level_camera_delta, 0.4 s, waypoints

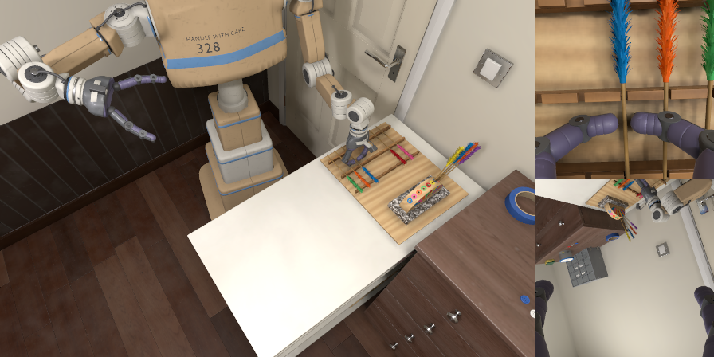R -286 572 575, 93 37 3, 10 -33 94, 126, tips 0 -74 146, 0 74 147. L 284 1043 739, 10 98 -15, -83 0 -55, 10, tips 0 13 130, 0 -13 131. Base. Camera 1062, -3 84 54, 100 4 0

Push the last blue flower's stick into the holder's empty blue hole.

R500500500500500500500i500500500 L500501500500500500490t500495500i500508500 B500500500
